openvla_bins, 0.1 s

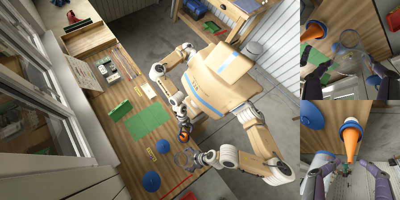R 260 236 972, 33 80 50, 85 -48 22, 47, tips 0 -32 146, 0 32 146. L 220 360 847, -35 36 86, -5 91 -40, 86, tips 0 54 146, 0 -49 147. Base. Camera 1168, 1 -40 -92

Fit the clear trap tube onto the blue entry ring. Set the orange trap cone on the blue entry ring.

121 120 127 132 133 144 164 128 122 128 128 134 128 131 115 115 128 138 151 145 128 128 128 128 128 128 128 128 128
